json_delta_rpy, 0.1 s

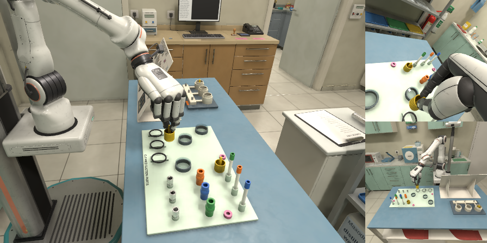R 513 -307 144, 3 -6 -100, 65 -76 6, 0, tips 22 54 177, 23 78 178, 9 64 89, -15 61 79, -31 59 72. Base. Camera 440 -939 541, 15 84 -52, 99 -16 4

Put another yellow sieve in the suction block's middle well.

{"arm": {"position": {"x": 14.1, "y": 18.5, "z": 7.6}}}
